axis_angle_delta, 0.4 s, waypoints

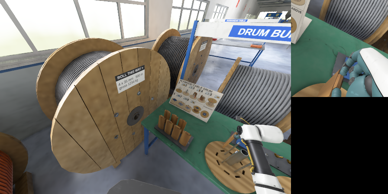R 529 -497 968, 9 15 -98, 79 -61 -2, 15, tips 18 26 107, 17 66 108, 6 45 63, -10 42 56, -22 42 51. Base. Head 12 39. Camera 75 12 1564, 76 16 -63, 21 -98 0

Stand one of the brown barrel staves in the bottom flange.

position: -3.7 -7.5 -0.1; rotation: 0.03 0.01 1.00 29.8; gripper: 0.0; thumb: 0.1 1.6 -0.7; index: 0.3 -1.5 -0.8; middle: 0.0 0.0 0.0; ring: 0.0 0.0 0.0; little: 0.0 0.0 0.0
base: 0.0 0.0 0.0
